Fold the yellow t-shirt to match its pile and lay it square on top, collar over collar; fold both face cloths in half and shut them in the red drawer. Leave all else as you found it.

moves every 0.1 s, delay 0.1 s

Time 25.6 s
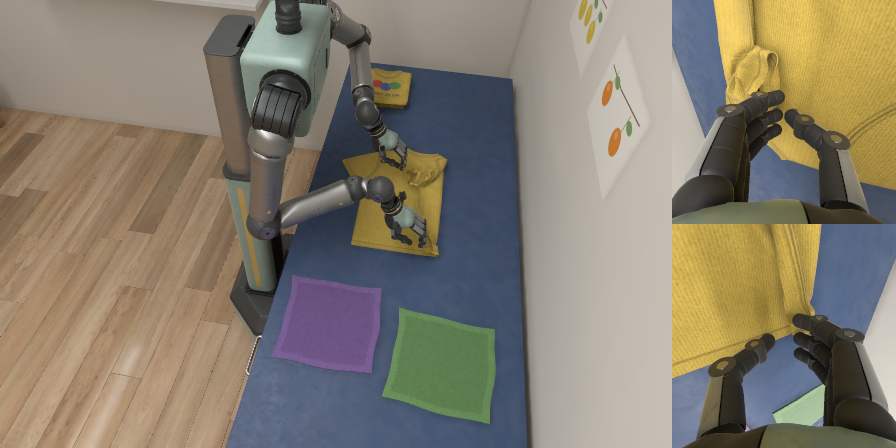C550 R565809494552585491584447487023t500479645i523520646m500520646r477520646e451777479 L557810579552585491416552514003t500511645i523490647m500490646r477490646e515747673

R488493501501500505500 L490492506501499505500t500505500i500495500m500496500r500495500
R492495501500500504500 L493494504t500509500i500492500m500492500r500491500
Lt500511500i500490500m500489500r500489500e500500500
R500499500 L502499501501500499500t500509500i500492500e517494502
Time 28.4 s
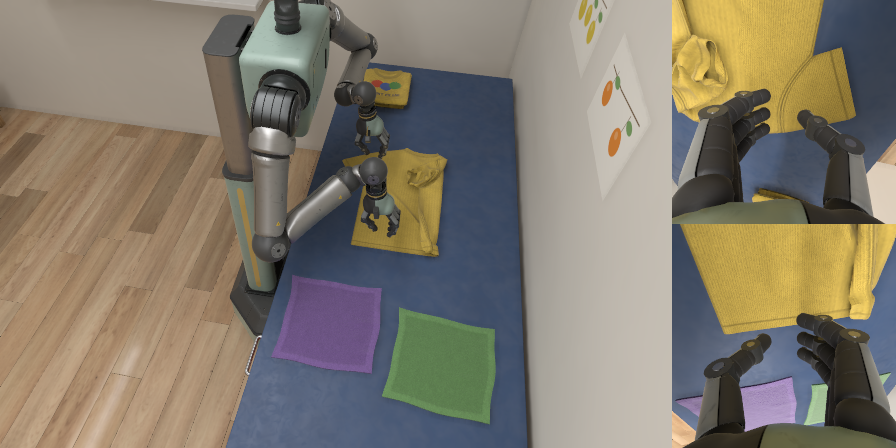C550 R538800499519598497597481484029t500476645i523523646m500523646r477523646e458769456 L534800584519598496403519516031t500525645i523476647m500476647r477476647e527747664

L498499502
R498499501
hold
R502499500t500499500i500501500m500501500r500501500 L502499499
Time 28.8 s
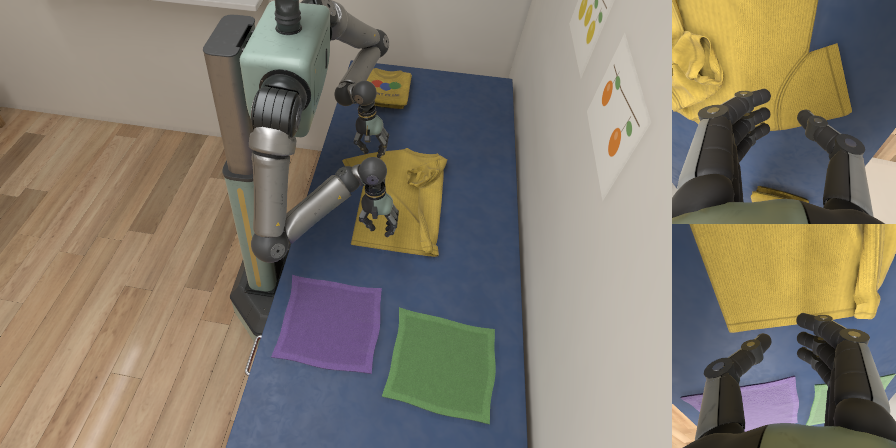C550 R537800499517598498597482484029t500476645i523523646m500523646r477523646e458769456 L534800585518598498403518516031t500525645i523476647m500476647r477476647e534744662

R509500499500500501500 L509499496500500501500e495507497
R517500498500500502500t500497500i500503500m500503500r500503500 L518500494500500502500r500501500e491513495
R525499497500500502500t500497500 L526501493500500502500e490516492
R525499497501500502500t500497500i500503500m500503500r500503500 L527500490500501502500e480523491
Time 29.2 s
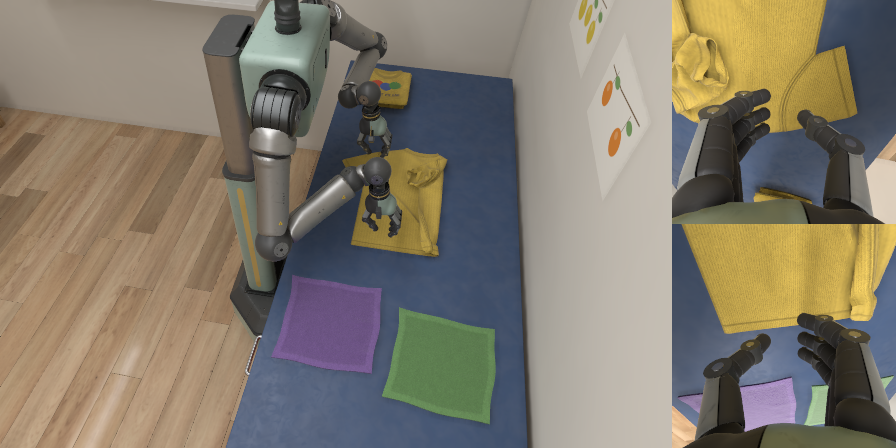C550 R541800498516599497597484484032t500475645i523524646m500524646r477524646e462771458 L538800584516599498403516516031t500525645i523476647m500476647r477476647e532746661

R519500497501500502500t500495500i500504500m500504500r500504500 L521500492e461533493
R514500498500500502500t500496500 L515500495500500501500e450538492
R512499499500500501500 L513500497e450534487
R512499498500500501500e508504515 L514500497500499500500e457529481
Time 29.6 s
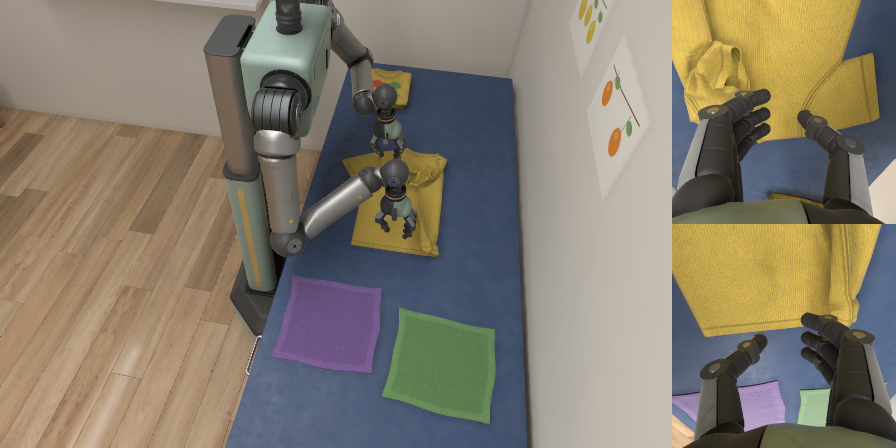C550 R550800498512599498598487484040t500470645i523528646m500528646r477528646e470773463 L548800581512599498402512517031t500525645i523476647m500476647r477477646e518759657

R516501497500500502500t500497500i500503500m500503500r500503500e506509528 L519501496501499501500t500499500i500501500m500501500e459529470
R522502497501500503500t500497500i500503500r500503500e510512541 L526502494501500502500e459531455
R526501497501500503500i500503500m500503500r500503500e515510547 L529504493501500502500e465527445
R525501497500500503500t500495500i500505500m500505500r500505500e518506548 L529505494501500503500e476519444
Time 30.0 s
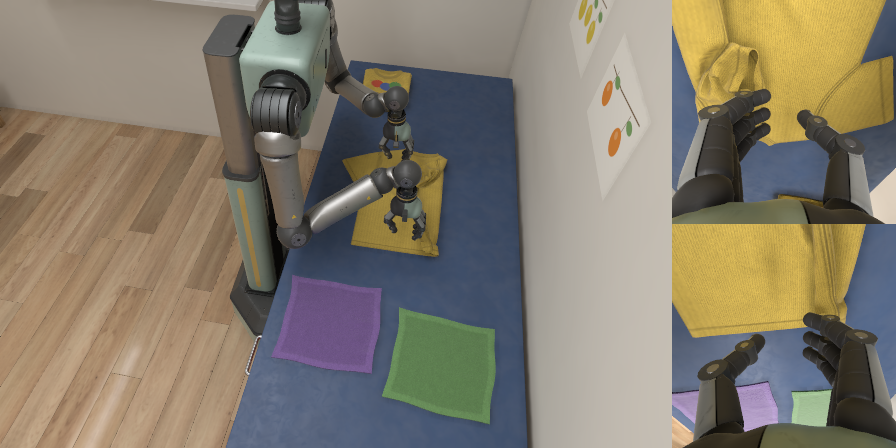C550 R558800497509600499598491484045t500468645i523531646m500531646r477531646e474777475 L556801580509600498402509516030t500525645i523477647m500477647r477477646e499772643

R522503497500500503500t500497500i500503500m500503500r500503500e520502539 L526505494500500503500e491511453
R521504498501500503500t500496500i500503500m500503500r500503500e522498521 L523506494500500502500e506504469
R520505498500500502500e522496507 L522507494501500501500e514501481
R519508497500500502500e519496502 L520509494501500501500
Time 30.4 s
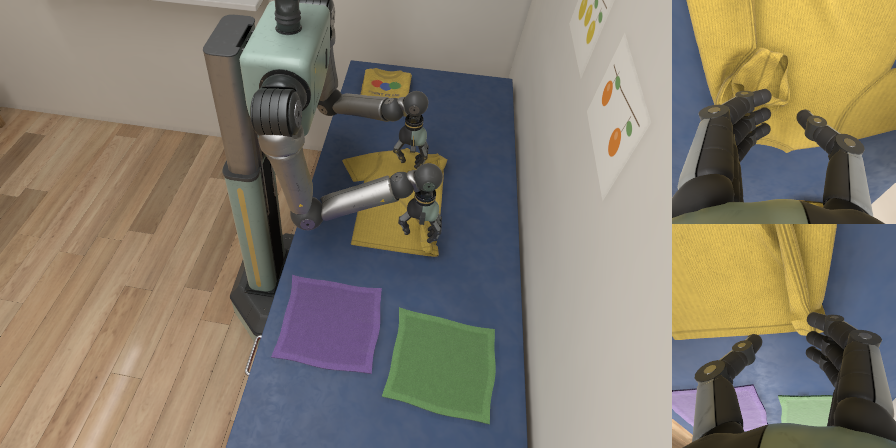C550 R569802496504600500599496484052t500464645i523534646m500534646r477534646e482778491 L567805577503600499401503516029t500524645i523477647m500477647r477477646e495778623

R515509498501500502500t500499500 L516510495501500502500
R509509499 L510510497
R504508499500500501500 L505509498500500501500
R500508499 L501509499
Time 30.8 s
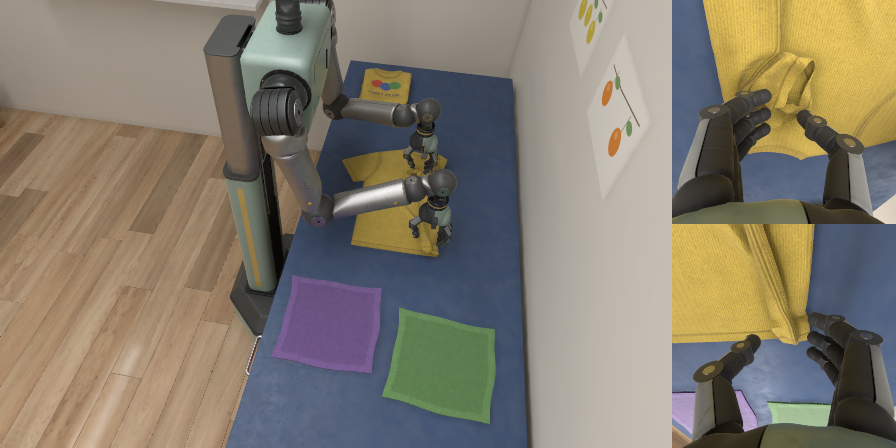C550 R576806495500600500599500484054t500463645i523535646m500535646r477535646e489776493 L575809576500600500401500516029t500524645i523477647m500477647r477477646e500778617

R499507500 L500508500
R499508500 L499508501
R500507500 L500507500
R499506500 L500506500
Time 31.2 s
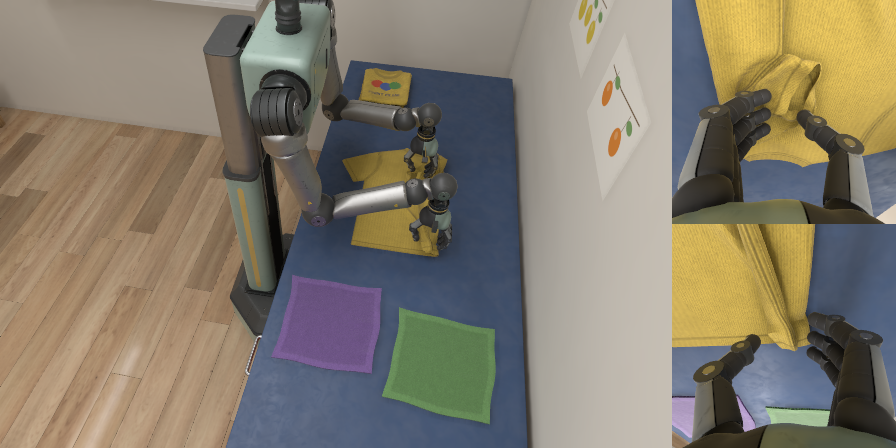C550 R576809495500600500599500484054t500463645i523535646m500535646r477535646e489776493 L575813575499600500401499516029t500524645i523477647m500477647r477477646e499778616

R499505501 L499505500
R499504501 L499503500
R499502500 L499502500
hold
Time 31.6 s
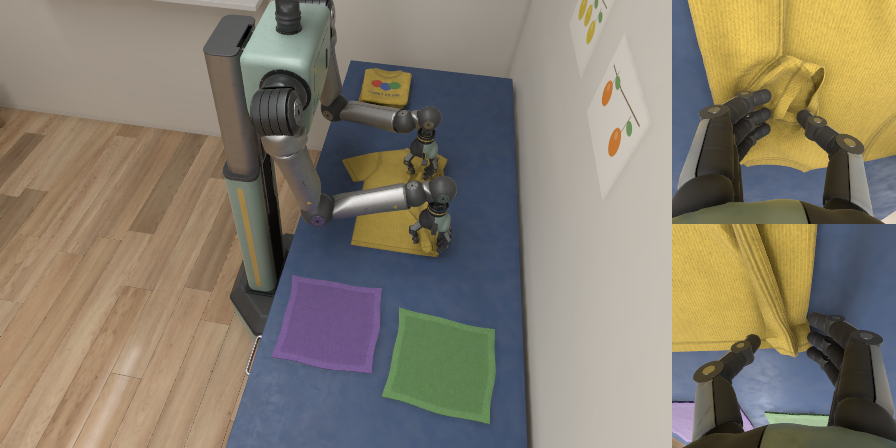C550 R576812495500600500599500484054t500463645i523535646m500535646r477535646e488776493 L575816575499600500401499516029t500524645i523477647m500477647r477477646e499778615

hold
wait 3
L500499501
hold
hold
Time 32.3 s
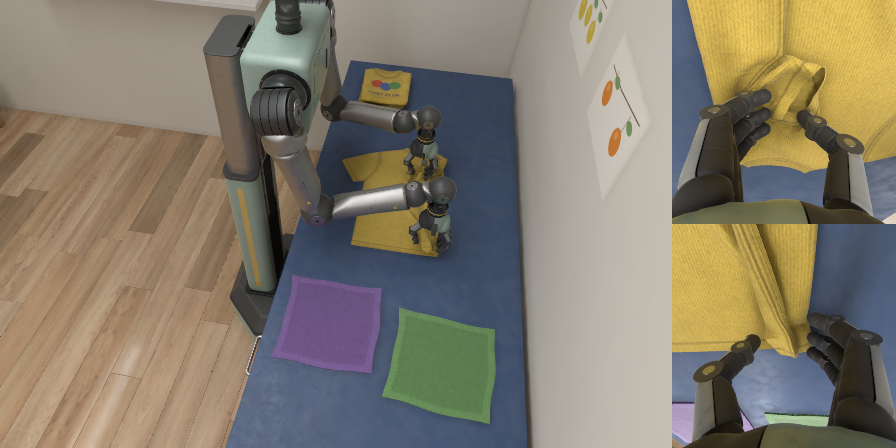C550 R576812495500600500599500484054t500463645i523535646m500535646r477535646e488776493 L575816576500600500401500516029t500524645i523477647m500477647r477477646e498778615

hold
Lt500498500i500502500m500502500r500503500
L498499500t500495498i500503499m500503499
R500500500 Lt500487496i500507498m500507498r500507498
L498500500t500479492i500511497m500511497r500510497
Li500510497m500510497r500509497
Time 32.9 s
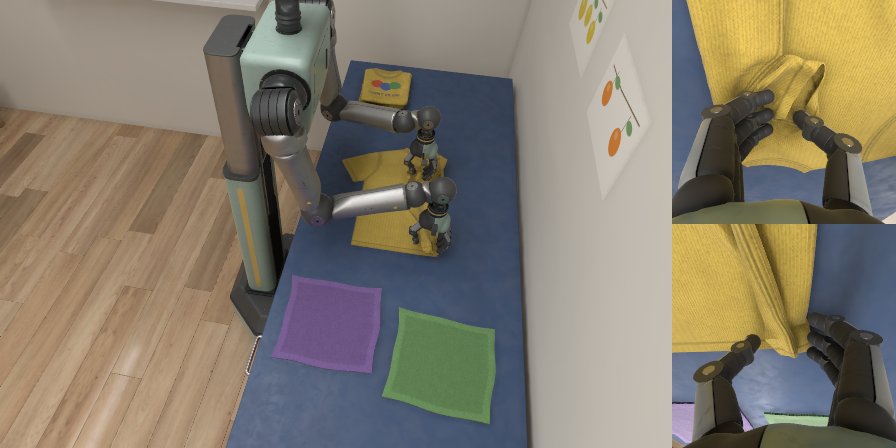C550 R577813495500600500599500484054t500463645i523535646m500535646r477535646e488776493 L575816576500600500401500516017t500517643i523482645m500482645r477482645e498778615

Lt500489496r500507498
Lt500497500i500503500m500504500r500503500
Lt500501502i500501501m500502501r500501501
R499499500 Lm500503500
L498499500t500500501i500501501m500504500r500501501
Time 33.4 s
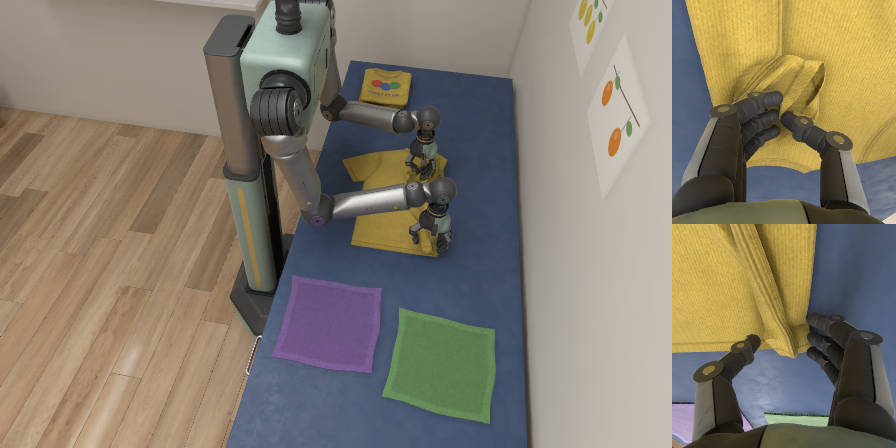C550 R577813495500600500599500484054t500463645i523535646m500535646r477535646e488776493 L575816576500600500401500516001t500506640i523490644m500488645r477489644e498778615

Lt500497500i500502500m500504499r500502500
R498499500 Lt500496499i500503500m500505499r500503500
R497499501 Lt500493498i500505499m500507498r500504499
R496499501 L499500500500500499500t500491496i500505498m500509497r500505498
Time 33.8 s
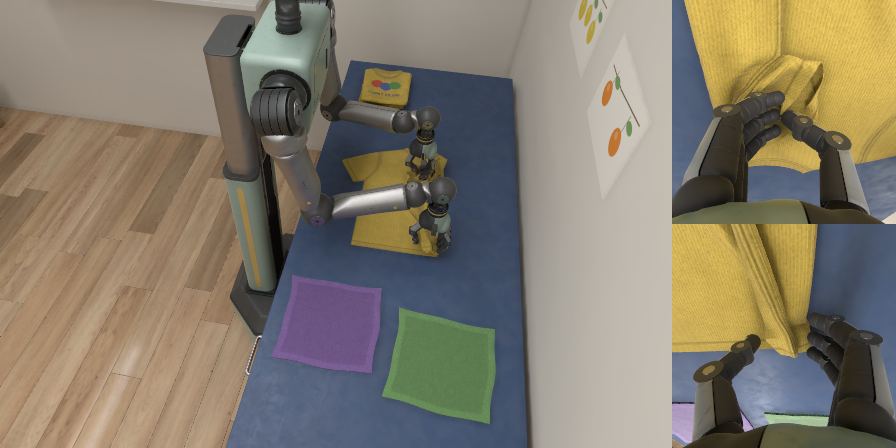C550 R576812494500600500599500484054t500463645i523535646m500535646r477535646e488776493 L575816575500600500401500516000t500506641i523492644m500488646r477491644e498778616

R494499501 Lt500489495i500506498m500510496r500506498
R492499501 Lt500488494i500505499m500512496r500506499
R491499501 Lt500487493i500504499r500504499
R491499502 Li500503499m500514495r500503499
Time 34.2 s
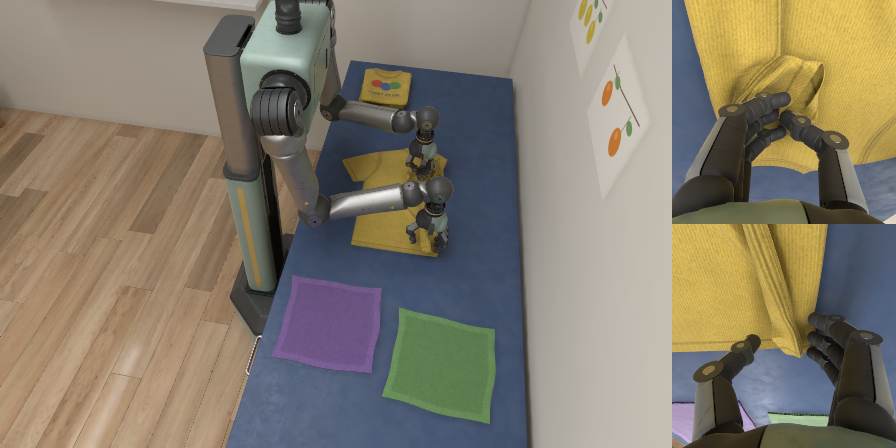C550 R574812495500600500599500484054t500463645i523535646m500535646r477535646e486777493 L575816575500600500401500517000t500504641i523498643m500487646r477498643e498778616

R491499502 Lt500488493i500503499r500502499
R490499502 Lm500516495
R489499502 L498499501m500516494
R490499502 L497497501500500499500t500489494r500501500
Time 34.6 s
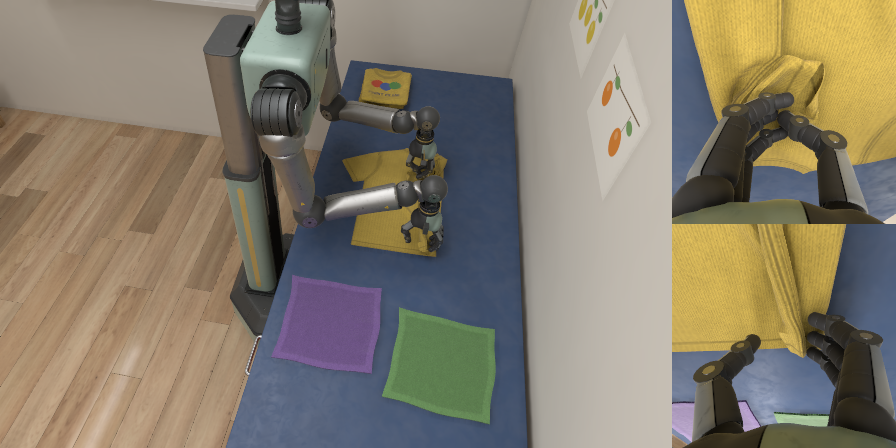C550 R570812496500600500599500484054t500463645i523535646m500535646r477535646e482778493 L575816575500600500401500517000t500501640i523501642m500486647r477500642e498778616

R491499502 L497495501500500498500
R491499502 L496493501499500497500t500489494m500517494r500501500
R492500501 L494491501499500497500r500501500
R491500502 L493491501499500497500t500489494i500501500
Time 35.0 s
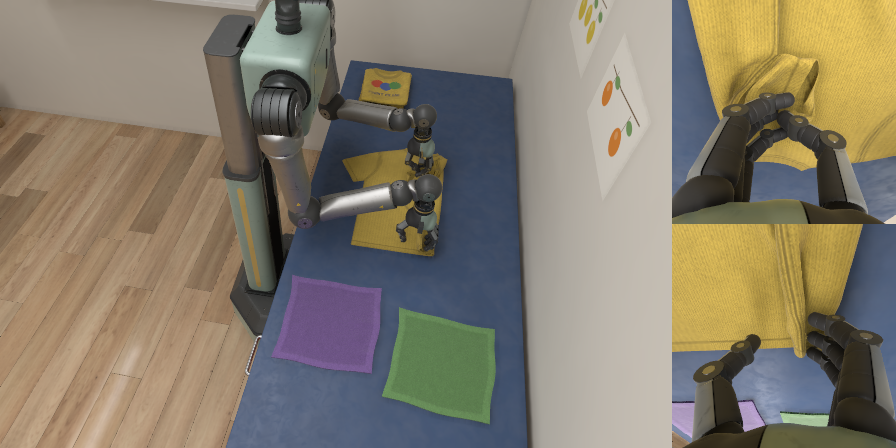C550 R566812496500600500599500484055t500463645i523535646m500535646r477535646e479778493 L573814576504600499401504517000t500501640i523502641m500486648r477501642e496778618

R491500502 L492492501499500497500t500489494m500518493r500501500
R491501502 L490495502499500495500
R491501502 L488497503499500494500t500489494i500501500r500501500
R491501502 L484498504499500494500
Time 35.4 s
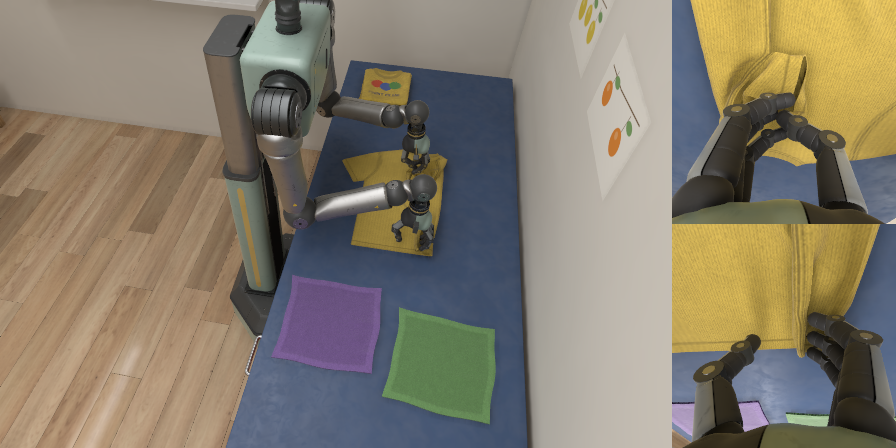C550 R563813497500600500599500484055t500463645i523535646m500535646r477535646e475779492 L570812576510599498402510516000t500500640i523502641m500486648r477502642e493778622

R491501501 L482497504499500494500t500488493m500519493r500501500
R492501501 L482498504499500494500i500501500
R492501501 L483499504499499494500
R492501501 L486500503499499495500
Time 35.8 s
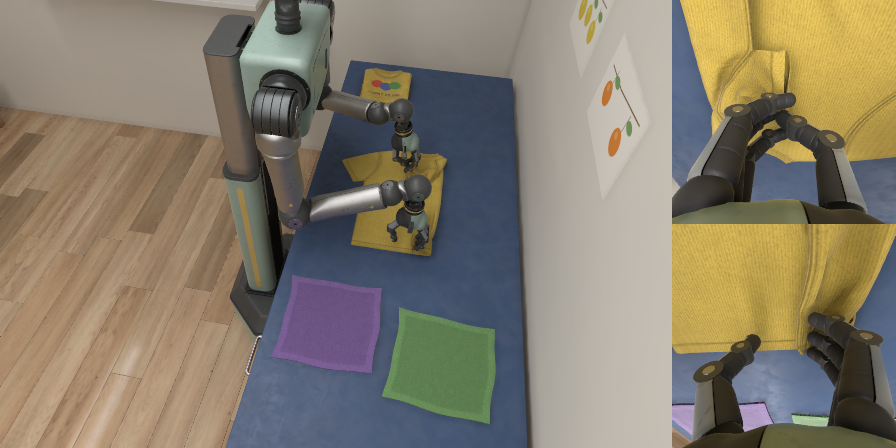C550 R559813497500600500599500484055t500463645i523535646m500535646r477535646e472779492 L563811578519598497403519516000t500499640i523503642m500485648r477503642e485777630

R493500501 L488501503499500496500i500501500m500520492
R493500501 L489502503499500496500r500501499
R493501501 L489502502499500495500
R494500502 L490503502499500495500r500501500
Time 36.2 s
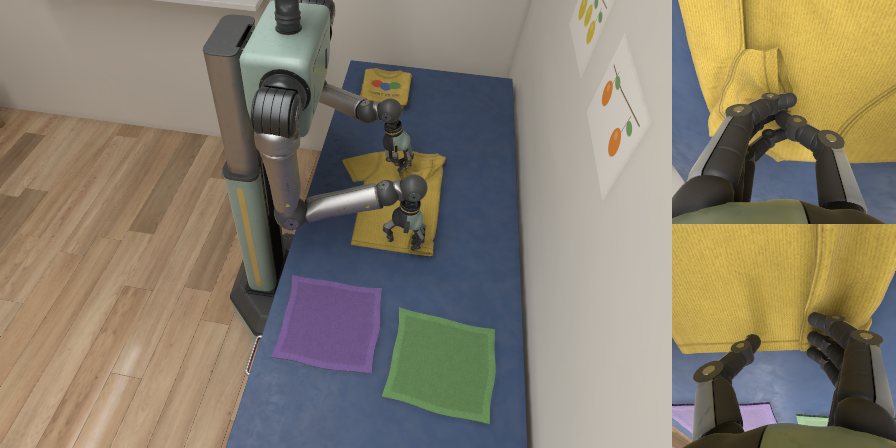C550 R556814498500600500599500484055t500463645i523535646m500535646r477535646e469779492 L558812579526597496405526516000t500499640i523504642m500485648r477503641e480775639

R494500502 L491504502499500496500
R494500501 L492505502499500496500
R495500500 L493505501499500496500
R496500500 L496503500499500497500
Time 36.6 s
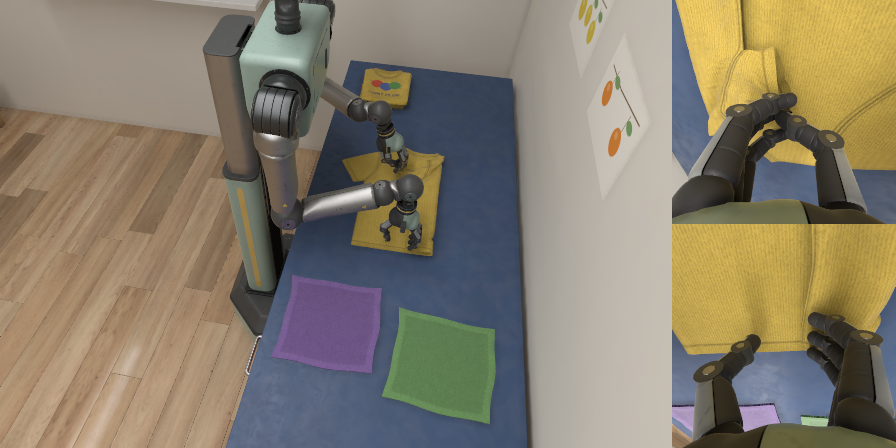C550 R554814498500600500599500484055t500463645i523535646m500535646r477535646e467779492 L555814579532595495407533516000t500499640i523504641m500485648r477504642e478772647

L498500500
hold
R500499500
hold
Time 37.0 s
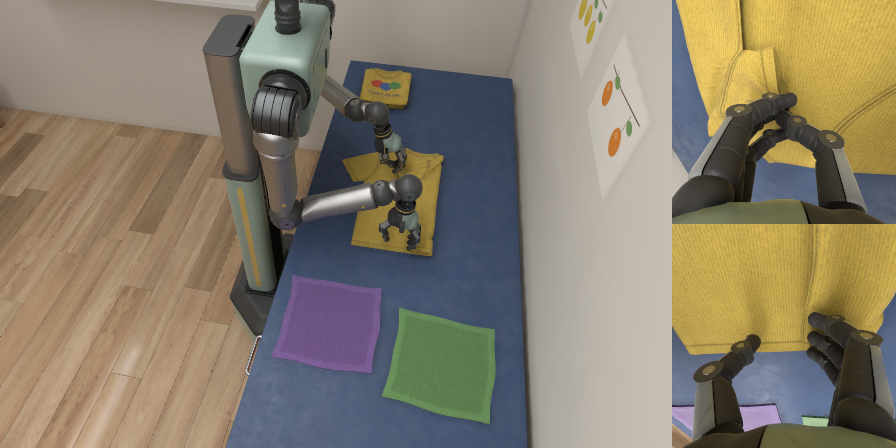C550 R554814498500600500599500484055t500463645i523535646m500535646r477535646e466779492 L554814579534594494407534515000t500499640i523504641m500485648r477504642e478770651

hold
R502500499 L503500499
R506500499 L505501499500500501500
R507500499 L506501499
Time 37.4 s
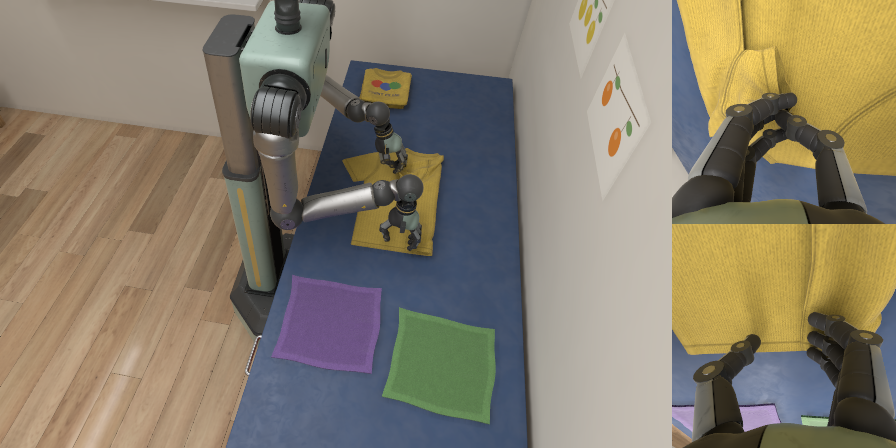C550 R554814498500600500599500484055t500463645i523535646m500535646r477535646e466779492 L555814579534594494407534515000t500499640i523504641m500485648r477504642e478771650

R506500498 L505501499501500501500
R505499498 L505501499501500501500
R505499499 L504500499
R504499499 L502500499500500501500
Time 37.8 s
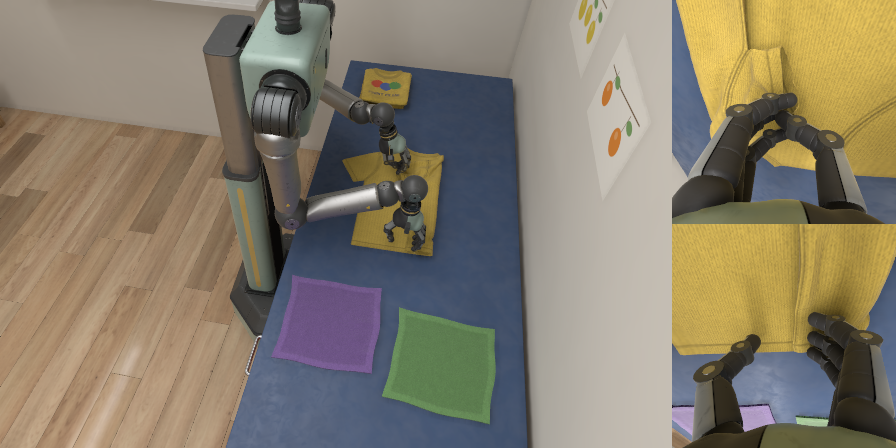C550 R558814498500600500599500484055t500463645i523535646m500535646r477535646e469779492 L558815579532595495407532515000t500499640i523504641m500485648r477504642e478773645

R503500499
R502500499500500499500 Lt500494497i500497501m500516494r500497501
R501499500t500501500 Lt500503502i500491504m500511497r500492504
R500498500i500499500m500499500 Lt500514505i500485505m500503498r500485505
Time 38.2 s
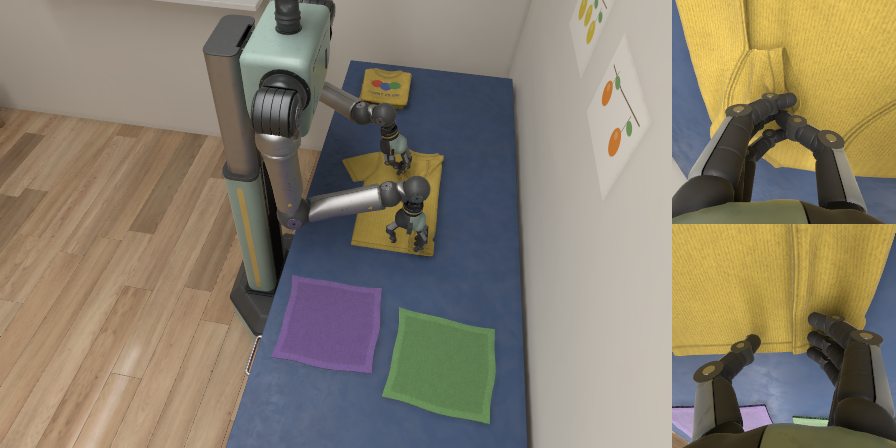C550 R559815497500600500599500484055t500463645i523535646m500535646r477535646e471779492 L558815579531595495406531515000t500499640i523503642m500485649r477502642e477774643

R500498500t500502500r500499500 L498499500t500512505i500490504m500506498r500490504
R500497500t500503499 Lt500515504i500491502m500503497r500491502
R500496500t500506499i500497500m500497500r500497500 L498498501t500507502i500497501m500502499r500497501
R500495500t500501500i500498500m500498500r500498500 L497498501500500501500t500505500i500495500m500496500r500495500
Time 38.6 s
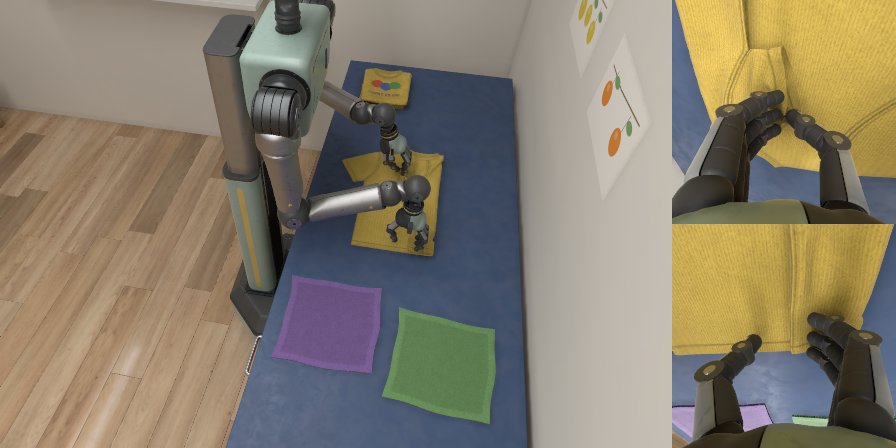C550 R559814497500600500599500484052t500465645i523534646m500535646r477535646e471779492 L558815579531595495406531515005t500513645i523490647m500490646r477490647e477773643

R500495500t500503500i500498500 L496498501501500502500t500501500i500498500m500498501r500498500
R499495500t500500501 L495496500501500503500t500503500i500495500m500495500r500495500
R499495499t500502500m500499500r500499500 L496496500t500506500i500493500m500493500r500493500
R499496499t500499500i500499500 L496497500500500501500t500506500i500493500m500493500
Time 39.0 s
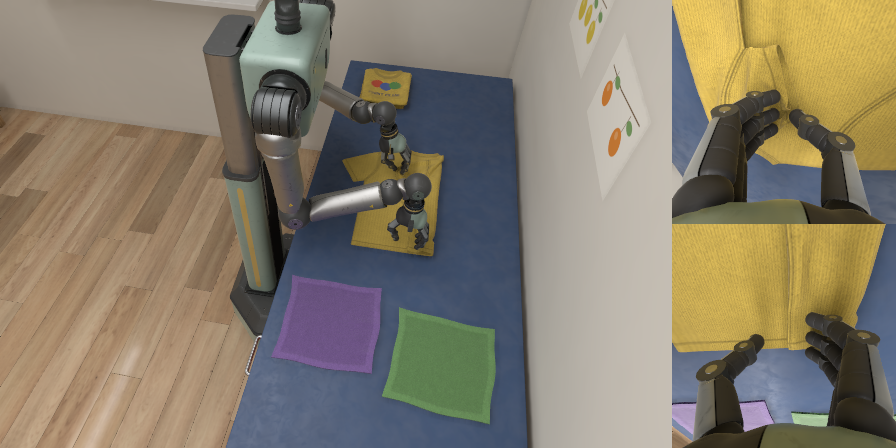C550 R560812497501600500599500484048t500467645i523533646m500533646r477533646e472779492 L557814579528596496405528516012t500516645i523486647m500486647r477486647e477774643

hold
hold
hold
R499499500
R499495500e501495499 L499495500e501496499
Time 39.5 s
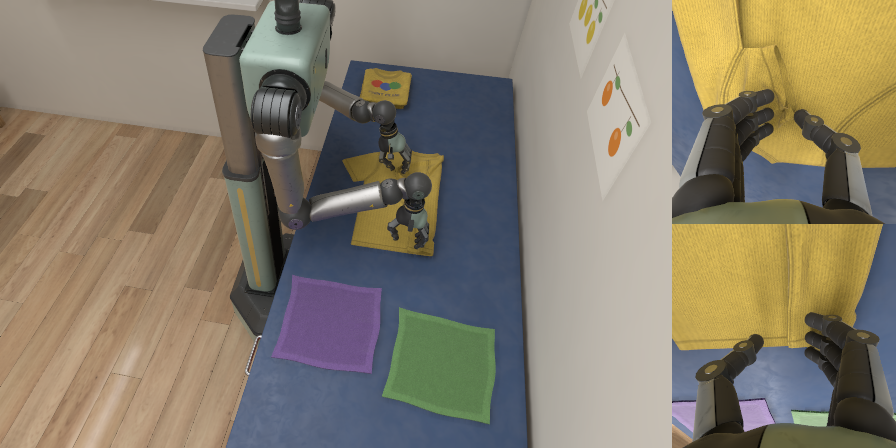C550 R560811497500600500599500484048t500466645i523532646m500532646r477532646e472779492 L556814579528596496405528516023t500521645i523480647m500480647r477481647e477774643

R499487500e501488499 L499487500e501488499
R499479500e501481500 L499479500e501482499
R499475500e502479500 L499475500e502480499
R499474500e502479500 L499474500e503480499
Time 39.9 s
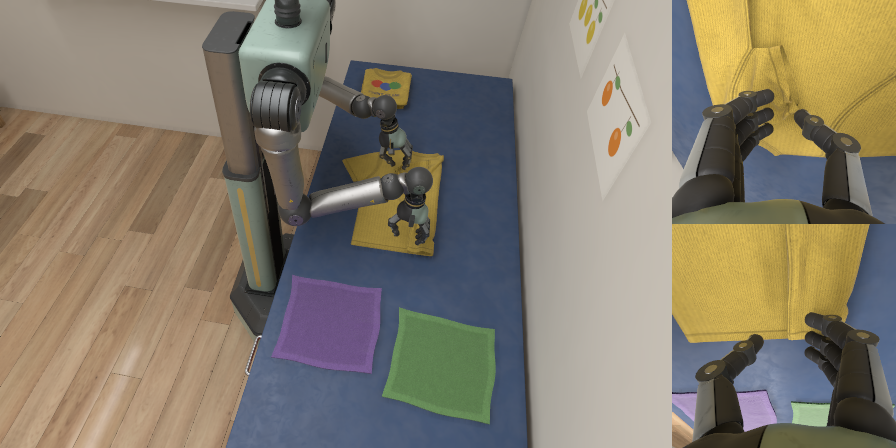C550 R560805497500600500599500484048t500466645i523532646m500532646r477532646e472775492 L556807579528596496405528516023t500521645i523480647m500480647r477481647e478769643

R499478500e502480500 L499478500e501480499
R499480500e501480500 L499480500e500480499
R499481500e501480500 L499481500e500480498
R499483500e500480500 L499483500e499481498
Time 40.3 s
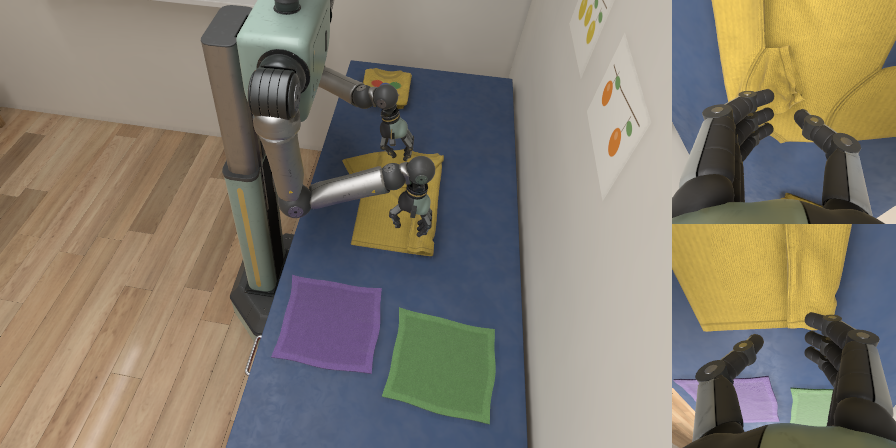C550 R560795497500600500599500484048t500466645i523532646m500532646r477532646e473766492 L556797579527596496405528516023t500521645i523480647m500480647r477481647e478760643

R499489500e499482501 L499489500e497483497
L499496500
hold
hold
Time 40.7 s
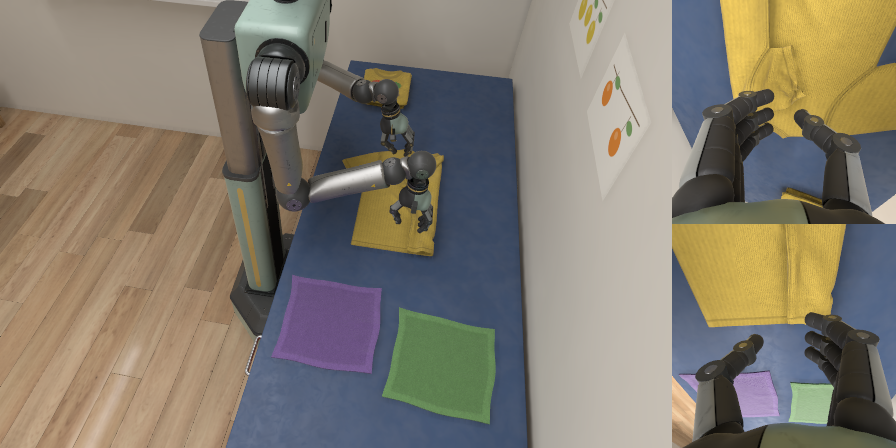C550 R560792497500600500599500484048t500466645i523532646m500532646r477532646e472759492 L556794579527596496405528516023t500521645i523480647m500480647r477481647e477753643

hold
hold
R495499501t500501500 L495499501500500501500
R490499502t500504500i500498500m500498500r500498500 L490500502
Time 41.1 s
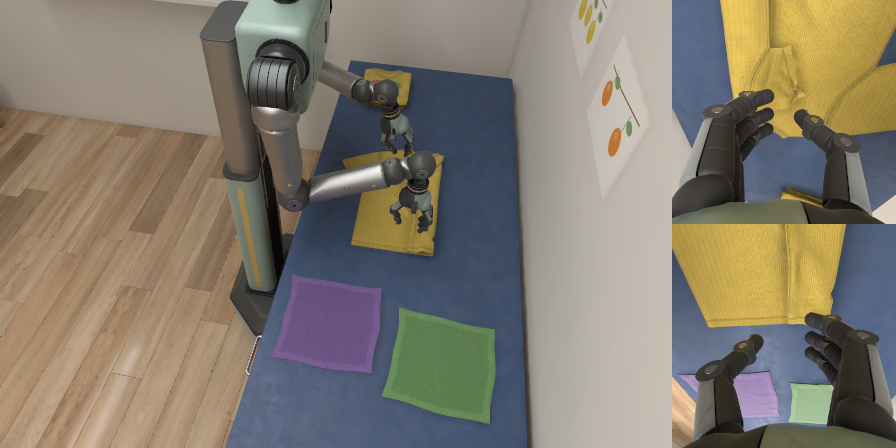C550 R560791497500600500599500484048t500466645i523532646m500532646r477532646e472759492 L556794579527596496405528516023t500521645i523480647m500480647r477481647e477754643

R485500502t500501500i500499500m500499500r500499500 L485501504501500502500
R481501503t500502500i500499500 L481502505501500503500
R478502504t500507499i500496500m500496500r500496500 L478503505500500504500
R477503504t500503500i500497500m500497500r500497500 L477504506500500504500t500501500r500499500
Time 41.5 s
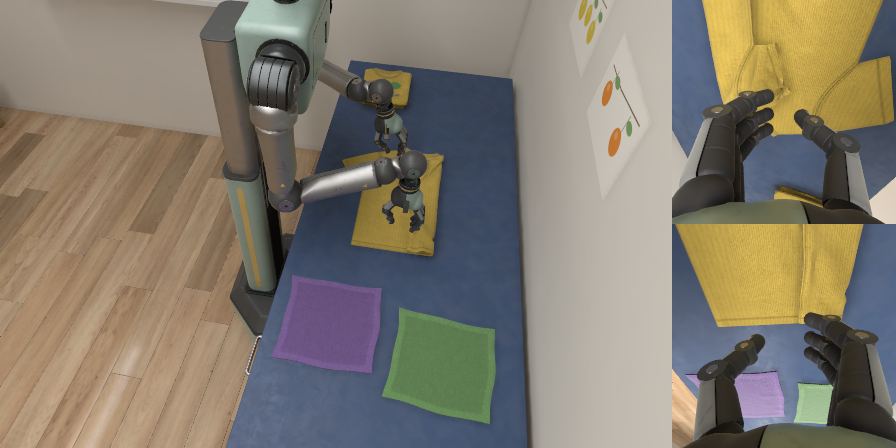C550 R553792498501600500599499484045t500468645i523531647m500531646r477531646e467759491 L549795581524597496404524516023t500521645i523480647m500480647r477481647e475752645

R477504503i500499500m500499500r500499500 L476505506501500504500
R477505503t500506499i500497500m500497500r500497500 L477506505501501503500
R478506504t500501500 L478507505501500504500
R478506504t500503500i500498500m500499500r500498500 L477507506501500504500
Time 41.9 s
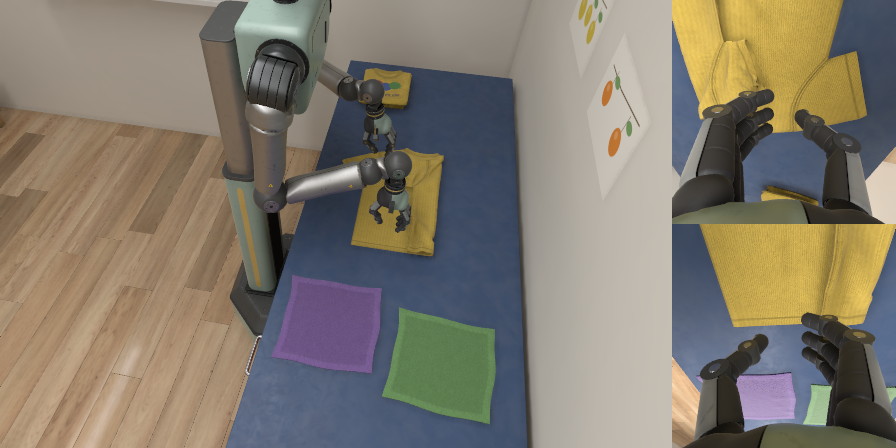C550 R543794500501600500599499484037t500473644i523527646m500528646r477528646e456759490 L539797583518598497403519517024t500522645i523480647m500480647r477480647e469750649

R478507503t500508498i500495499m500495499r500495499 L477507506501500504500
R479508503t500502500i500498500m500498500r500498500 L478508505501500504500m500499500
R479508503m500500501r500500501 L478508504501500504500
R479508503t500503500i500498500m500499500r500498500 L478508505501500504500
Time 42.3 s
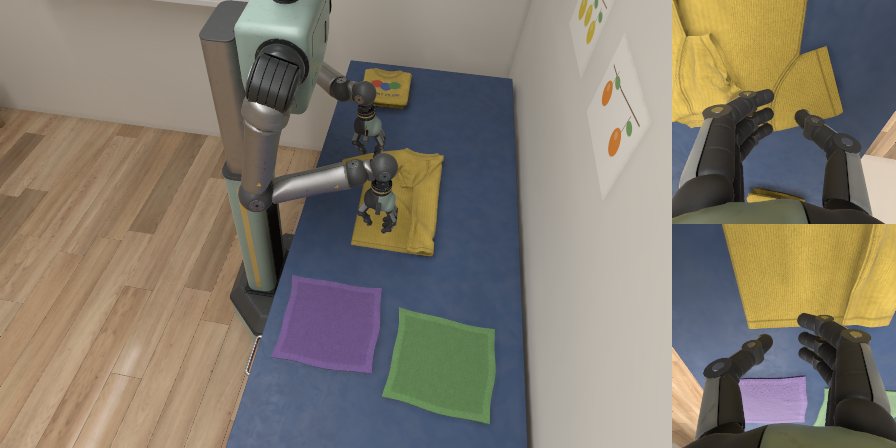C550 R534798501501600500599500484030t500477644i523524646m500525646r477525646e447757489 L529801585512599498402512517024t500522645i523480647m500480647r477480647e464747652

R480509503t500499501i500499500m500499500r500499500 L479509505501500504500
R481510503t500500501i500497500m500496500r500496500 L480510505500500504500
R481512503t500502500i500499500m500498500r500498500 L479512505500500504500
R481513502t500500501m500499500r500499500 L479513504501500503500
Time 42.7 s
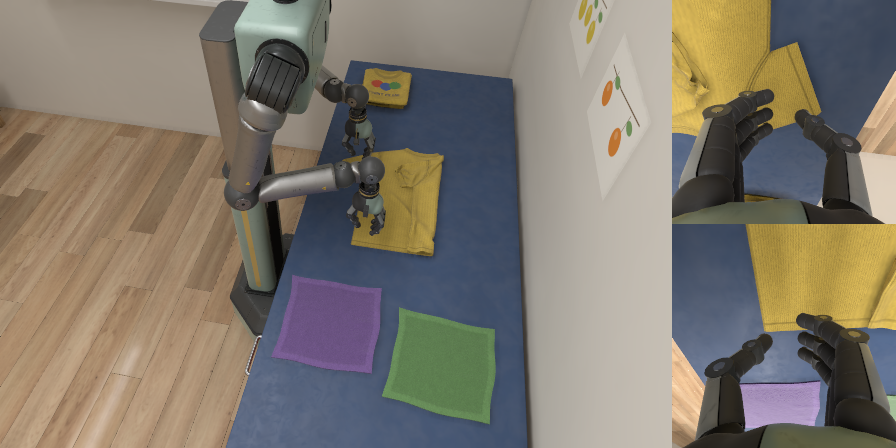C550 R526802502501600500599500484028t500477645i523522646m500523646r477523646e437755488 L520805587506600498402506517025t500522645i523480647m500479647r477480647e458745653

R483513502t500499500 L482512504501500503500
R486513502t500502500i500499500m500498500r500498500 L485511504501500503500
R489511502t500499500m500499500r500499500 L488509502501500503500
R492507501t500502500 L491507502
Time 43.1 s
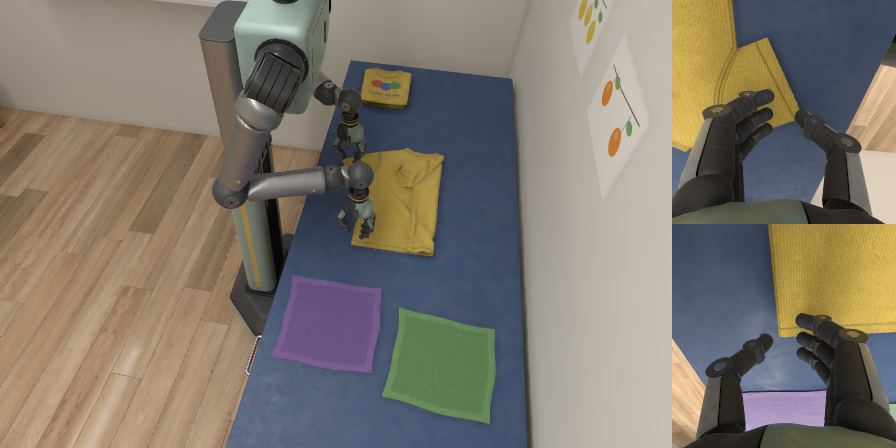C550 R519808503500600500599500484026t500478645i523522646m500522646r477522646e430752487 L512811589501600500401501517025t500522645i523480647m500479647r477480647e452743653

R496503500t500499500m500499500
R499501500
hold
hold
hold
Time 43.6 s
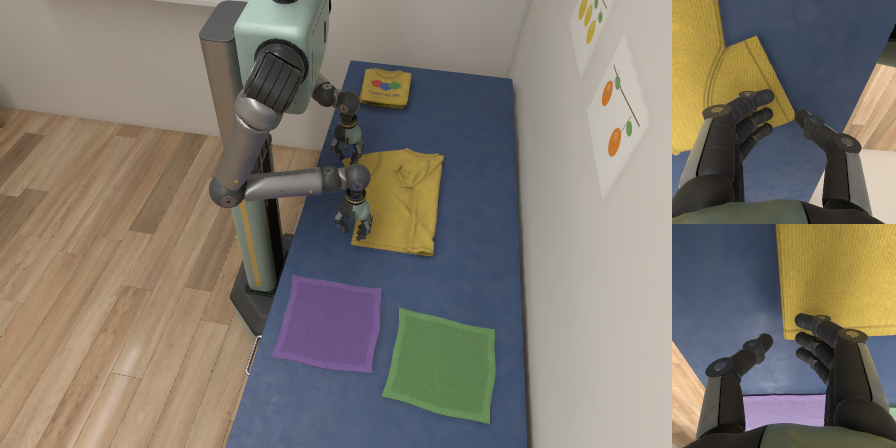C550 R518810503500600500599500484026t500477645i523521646m500521646r477521646e428751487 L511812589500600500401500517025t500522645i523480647m500479647r477480647e451742652

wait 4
R501501500 L499501500
R502503500 L499504500
R502505500 L499505500
R501505500500500501500 L500505500
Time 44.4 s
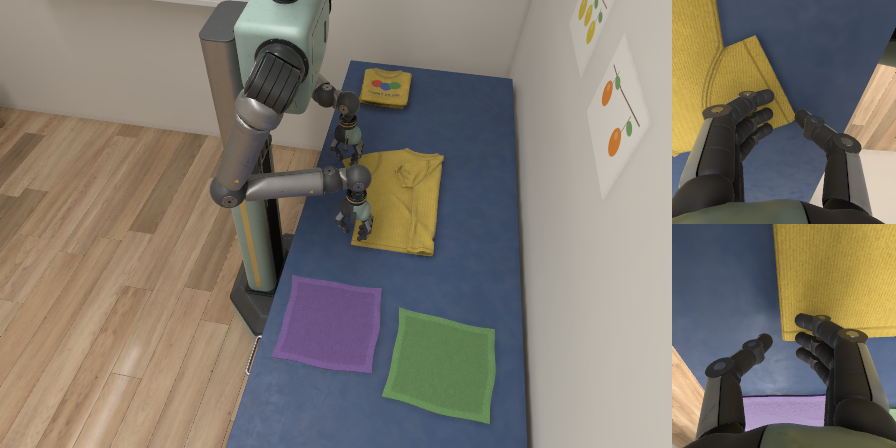C550 R518811503500600500599500484026t500477645i523521646m500521646r477521646e429751487 L511813589500600500401500517025t500522645i523480647m500479647r477480647e450742652

R501505500 L500505500
R502505500 L500505499
R502505500 L500505499
R501505500 L500505500
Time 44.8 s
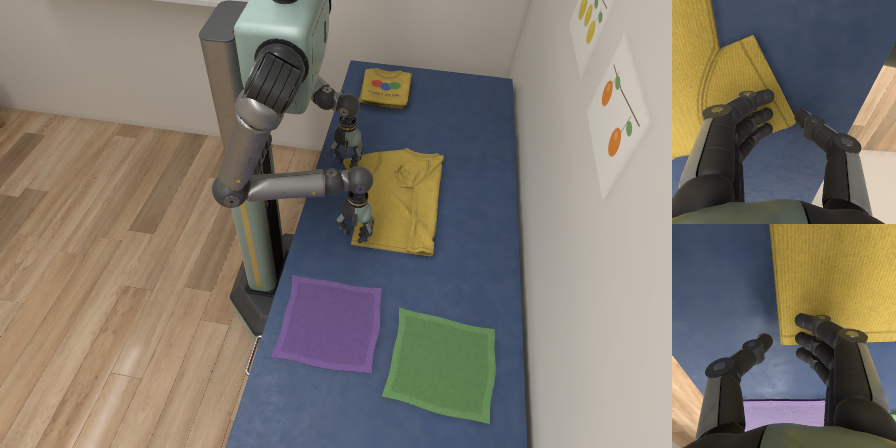C550 R519813503499600500599501484026t500477645i523521646m500521646r477521646e430752488 L511815589500600500401500517025t500522645i523480647m500479647r477480647e449742650

R500505500 L499506500500499500500
R500505500 L499506500
R500505500 L500505500
R500505500 L500505500
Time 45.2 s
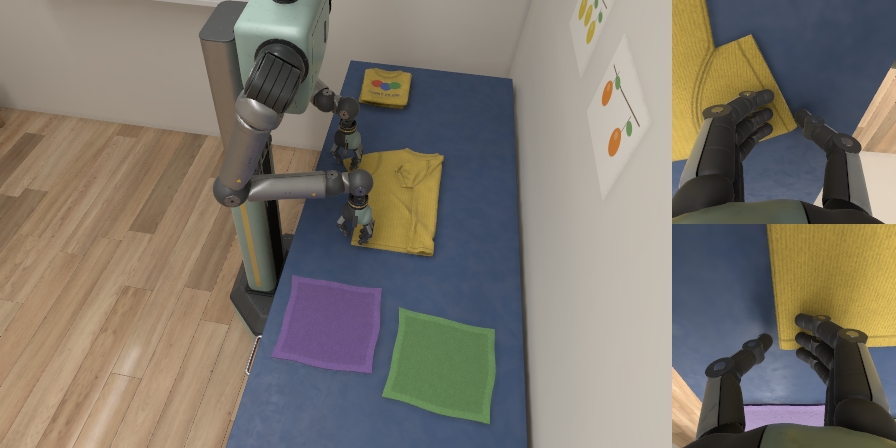C550 R519815503500600500599500484026t500477645i523521646m500521646r477521646e430752489 L511818589500600500401500516025t500522645i523480647m500479647r477480647e447743648

R499505500 L500505500
R499505500 L500505500
R500498500r500499500 L499499500i500499500
hold
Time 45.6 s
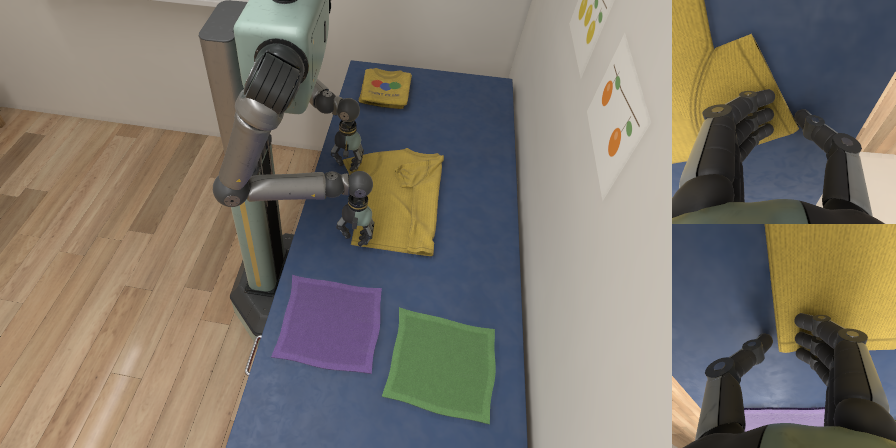C550 R520817503500600500599500484026t500477645i523521646m500521646r477521646e430752489 L511819589501600500401501516024t500522645i523481646m500480646r477481646e446743646

Lr500499500
hold
hold
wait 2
R500500500 L500501500
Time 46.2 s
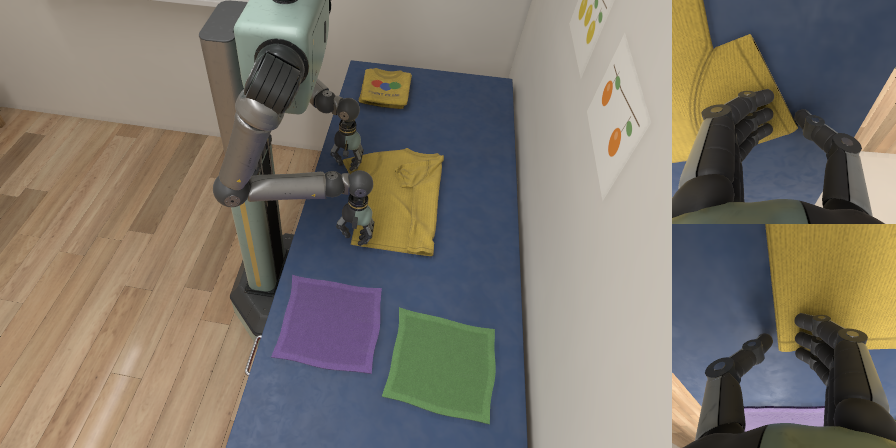C550 R520816503500600500599500484026t500477645i523521646m500521646r477521646e430752489 L511819589500600500401500516025t500522645i523480646m500480647r477480646e446743647

R499501500
R499502499 L500501500
R500503500 Lr500499501
Lm500499500
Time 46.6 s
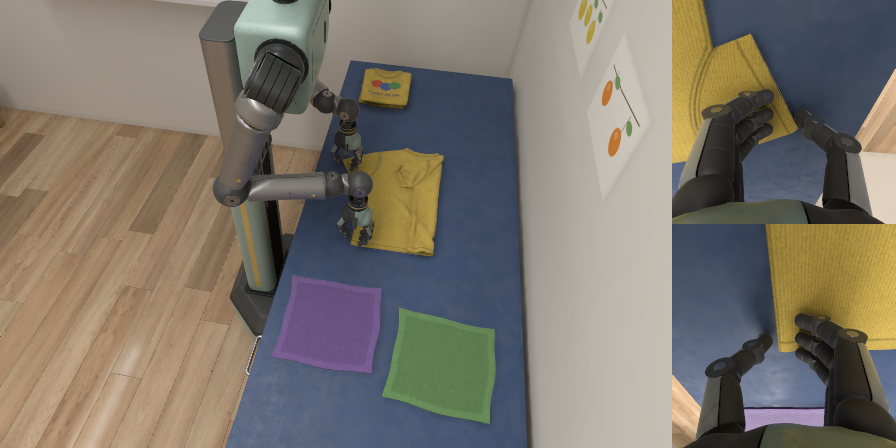C550 R519817503500600500599500484026t500477645i523521646m500521646r477520646e430752489 L511819589500600500401500516024t500522645i523480646m500480646r477480646e446743647

R499502500i500500501r500501501 L499502500
Lr500498501
Rm500501501 Lt500499500r500499501
R500502500t500501500 L500501500t500498499r500501500
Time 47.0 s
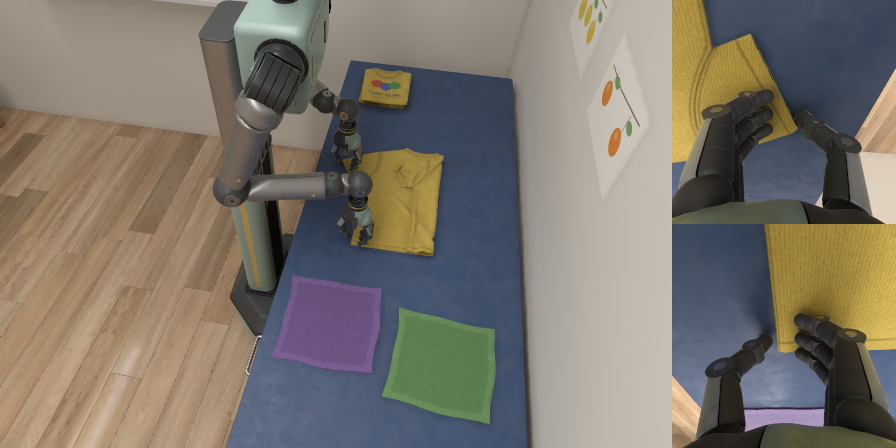C550 R520817503500600500599500483025t500477645i523520646m500520646r477520646e430752489 L511819589501600500401501516025t500522645i523480646m500480646r477480646e446743647

Rt500505499i500498500m500498500r500498500 L501501500t500494499i500502500m500502500r500502500
R501502499t500502500r500499500 L502502499t500497500m500501500
R502502499i500499500m500499500 L502501499t500499500i500501500r500501500
Rt500507498i500496499m500496499r500497499 L501501500t500494498i500503500m500503500r500503500
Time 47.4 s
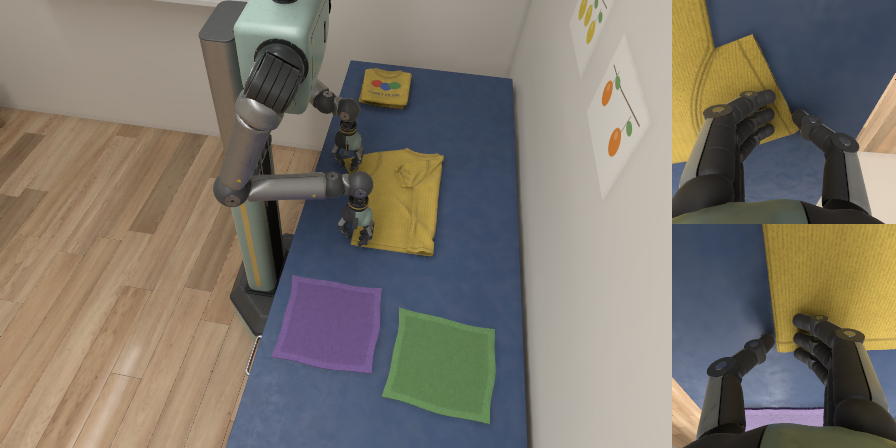C550 R520817503500600500599500484021t500480645i523518646m500518646r477518646e431752489 L511819589500600500401500516019t500519645i523482646m500482646r477482646e447743646

R501502499t500501501i500499501m500499501r500500501 L502501500t500486494i500507498m500507498r500507498
R501501499t500504501i500497501m500497501r500497501 L502501499t500479491i500510497m500510497r500511497
R501501500t500503501i500497501m500497501 L502501499t500482492i500510497m500510497r500510497
R501502500t500505500i500496500m500496500r500497501 Li500508498m500508498r500508498
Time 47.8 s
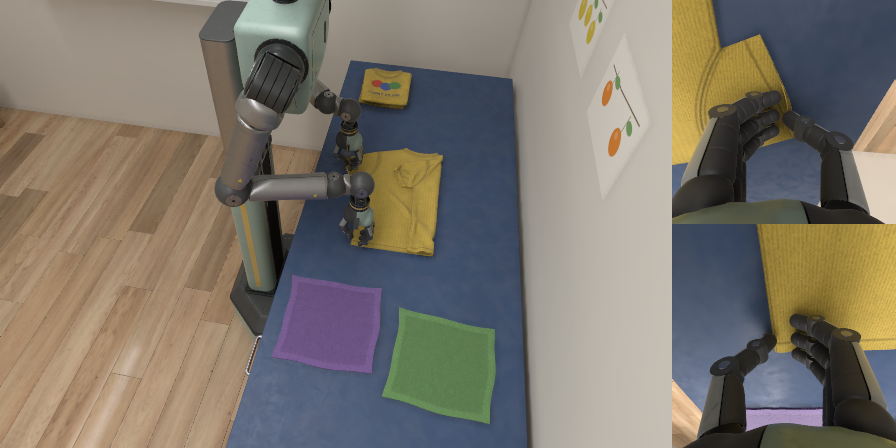C550 R521817503500600500599500484014t500483645i523515646m500515646r477515646e431752490 L512819589500600500401500516000t500504639i523489644m500489644r477490644e446744645

R501502499t500503499i500499500m500499500r500499500 L502501500t500493497i500506498m500507498r500506498
R501502499t500501500r500501500 L502501500t500494498i500504499m500508498r500504499
R501502500t500503500i500498500m500497500r500498500 L502502500t500493498i500503500m500509498r500503500
R501502500t500504500i500497501m500496501r500497501 L502502499t500493497
